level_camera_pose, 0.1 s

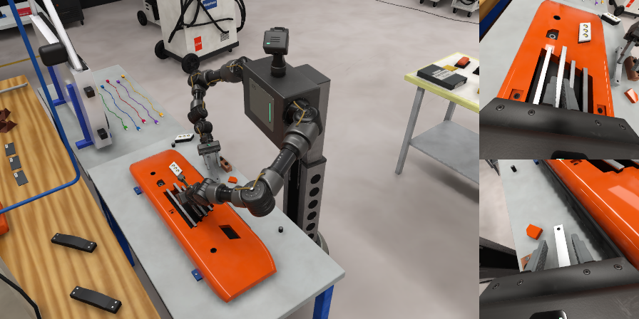R -185 1293 1542, 24 63 -74, -95 0 -31, 47. L -300 1235 1283, -44 63 65, 83 0 56, 11. Base. Camera 1344, -3 63 78, 100 4 0
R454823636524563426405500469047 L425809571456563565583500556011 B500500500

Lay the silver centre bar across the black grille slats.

L425810571456563565583500556000
